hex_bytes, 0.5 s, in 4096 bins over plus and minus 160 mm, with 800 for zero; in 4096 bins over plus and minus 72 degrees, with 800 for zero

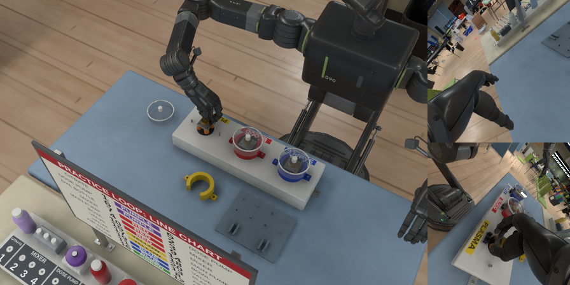R -18 1092 907, -1 100 -1, 88 0 -48, 29, tips 16 26 124, 24 70 125, 6 70 125, -10 40 66, -21 39 59. L 517 1020 494, 0 100 0, 52 0 85, 96, tips 15 12 123, 21 -106 124, 4 -106 125, -13 -107 122, -28 -104 102. Base. Camera 1200, 0 81 59, 100 0 0

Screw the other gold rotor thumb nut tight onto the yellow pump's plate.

62883380A80080477CAE97F77D88038008008008037E27F98008008008008008007FB7EF80A8048028000008008008008008008008008008008008008008008008007FD804801
